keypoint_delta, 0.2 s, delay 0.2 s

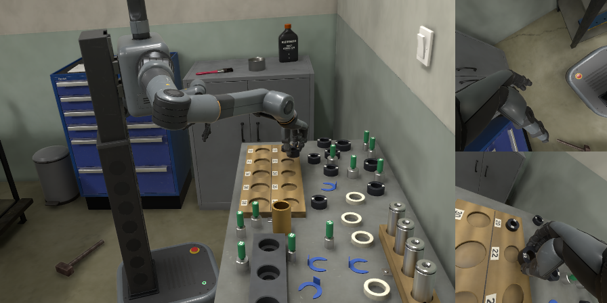R 175 618 1313, 0 100 0, 62 0 79, 35, tips 17 20 123, 26 71 125, 6 71 125, -13 42 57. L -217 767 1884, -63 78 -7, -75 -62 -24, 96, tips 17 13 122, 29 -106 123, 6 -107 125, -18 -107 121. Base. Camera 1543, -3 42 91, 100 8 0

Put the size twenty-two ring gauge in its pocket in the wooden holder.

R481509519511500511491500490t502521495i499488498m500489497r500499500 L500500500
